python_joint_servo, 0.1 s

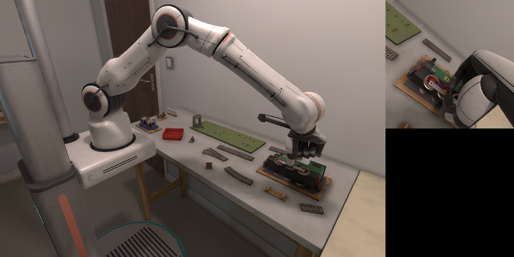R joints 64 46 79 33 58 -114, 474 -549 936, 2 0 -100, 100 5 2, 2, tips 25 49 154, 26 82 156, 9 63 99, -14 59 89, -31 57 80. Torso joints 595. Camera -232 -722 1376, 65 63 -42, 69 -72 -2
arm.servo_j([1.123, 0.806, 1.385, 0.579, 1.006, -1.990])
arm.gripper.move(0.002)
arm.move_thumb(0.025, 0.049, 0.154)
arm.move_index(0.026, 0.082, 0.156)
arm.move_middle(0.009, 0.063, 0.099)
arm.move_ring(-0.014, 0.059, 0.089)
arm.move_little(-0.031, 0.057, 0.080)
torso.move(0.595)

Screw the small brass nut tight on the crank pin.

arm.servo_j([1.123, 0.805, 1.386, 0.580, 1.004, -1.991])
arm.gripper.move(0.006)
arm.move_thumb(0.019, 0.047, 0.154)
arm.move_index(0.032, 0.084, 0.156)
arm.move_ring(-0.014, 0.059, 0.088)
arm.move_little(-0.030, 0.057, 0.079)
